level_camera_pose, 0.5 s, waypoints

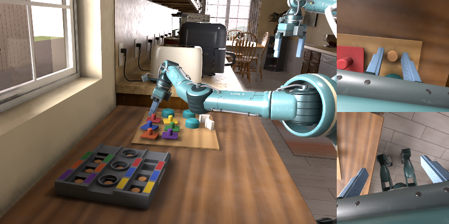R 498 118 1241, 0 100 0, 92 0 39, 110. L -53 391 1241, -33 94 8, 20 -1 98, 37. Base. Camera 416, 1 30 95, 100 -4 0
R625529560500600500592500539110 L487598560467594508520499598037 B500500500

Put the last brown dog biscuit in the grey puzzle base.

L487598560467594508520499598020
